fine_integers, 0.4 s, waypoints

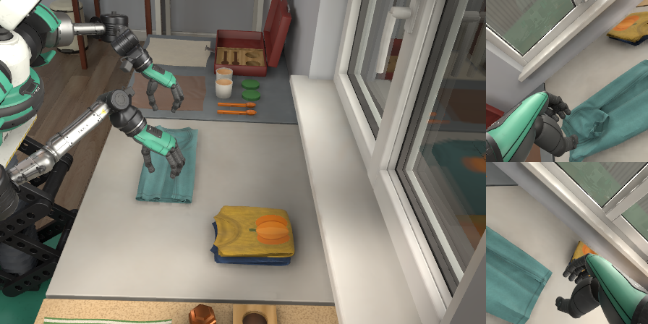R 506 -197 126, 0 -1 -100, 100 1 0, 40, tips 15 19 125, 21 74 126, 4 74 126, -12 75 122, -27 77 109. L 478 101 134, 0 -1 -100, -100 0 0, 40, tips 15 -20 124, 21 -74 125, 4 -75 125, -13 -75 122, -27 -77 109. Base. Camera 649 -1189 870, 5 81 -58, 100 -2 6
50637,-19694,12556,22085,22289,-51,3996,1458,1936,12451,2132,7437,12579,379,7428,12551,-1240,7474,12172,-2738,7674,10917,47827,10058,13406,22170,-22245,113,3987,1466,-1966,12412,2118,-7449,12512,399,-7457,12543,-1291,-7505,12165,-2740,-7689,10947,0,0,0

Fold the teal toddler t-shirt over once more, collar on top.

52006,-19526,12238,19545,24549,-64,3801,1458,2036,12451,2132,7338,12579,379,7328,12551,-1240,7374,12172,-2738,7574,10917,47614,6965,13136,20021,-24186,127,3610,1566,-2364,12411,2115,-7385,12509,404,-7389,12539,-1287,-7437,12160,-2740,-7589,10947,4,12,-1
